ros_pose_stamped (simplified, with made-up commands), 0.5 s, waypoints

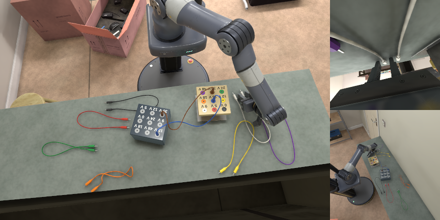R 406 319 15, -72 -19 -67, 25 -97 0, 26. Base. Camera 811 -22 968, -36 -4 -93, 9 99 -8
pose: {position: {x: 0.4060, y: 0.3191, z: 0.0154}, orientation: {x: 0.906, y: 0.116, z: -0.405, w: 0.052}}
gripper: {position: 0.0261}
base: {forward: 0.0000, left: 0.0000, turn_left: 0.000}

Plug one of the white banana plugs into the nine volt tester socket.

pose: {position: {x: 0.4058, y: 0.3198, z: 0.0146}, orientation: {x: 0.906, y: 0.117, z: -0.404, w: 0.053}}
gripper: {position: 0.0001}
base: {forward: 0.0001, left: 0.0000, turn_left: 0.000}
